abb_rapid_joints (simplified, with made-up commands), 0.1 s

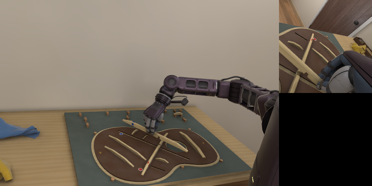R joints 63 70 -69 88 118 -67 -68, 463 -291 70, 1 5 -100, 24 97 5, 1, tips 13 31 104, 20 45 105, 5 45 105, -8 35 47, -18 35 42. Torso joints 709. Base. Camera 206 566 558, 34 -87 -35, -91 -40 13
MoveAbsJ [63.1,69.8,-69.0,88.0,117.8,-66.8,-68.2], v10, fine, tool0;
g_MoveTo 1.2;
Set_thumb [13.2,31.1,103.9];
Set_index [19.7,45.0,104.9];
Set_middle [4.9,44.8,105.1];
Set_ring [-8.5,35.2,47.3];
Set_little [-18.3,34.9,42.4];
Set_torso [708.6];
Set_base [0.0,0.0,0.0];

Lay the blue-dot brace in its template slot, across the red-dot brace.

MoveAbsJ [63.4,68.1,-69.8,86.9,118.9,-70.2,-74.1], v80, fine, tool0;
g_MoveTo 0.0;
Set_thumb [19.8,72.4,74.8];
Set_index [14.5,23.0,91.7];
Set_middle [3.4,21.2,88.2];
Set_ring [-8.6,35.3,47.3];
Set_little [-18.0,35.0,42.3];
